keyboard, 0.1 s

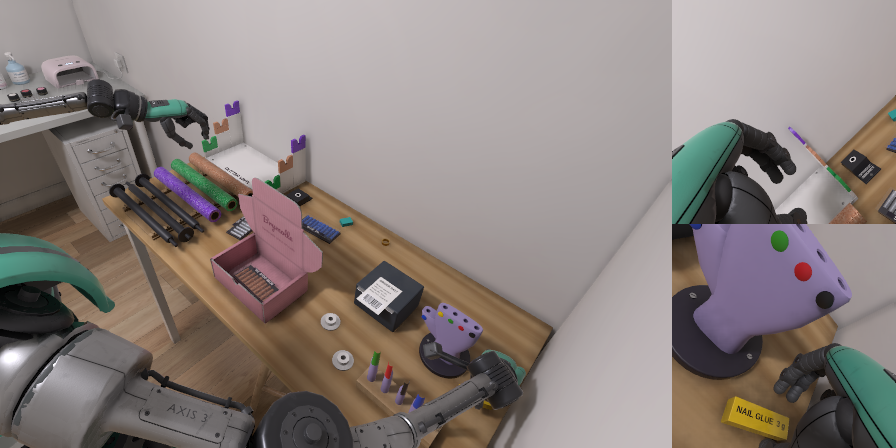R 328 727 355, 11 99 -9, 56 1 83, 43, tips 15 18 124, 24 76 125, 6 76 125, -10 40 66, -21 39 60. L -332 499 885, 37 90 22, -78 43 -46, 31, tips 15 -23 124, 24 -70 125, 6 -70 125, -10 -40 66, -22 -39 60. Base. Camera 761, 3 66 75, 100 -5 0

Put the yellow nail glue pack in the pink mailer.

R> f7
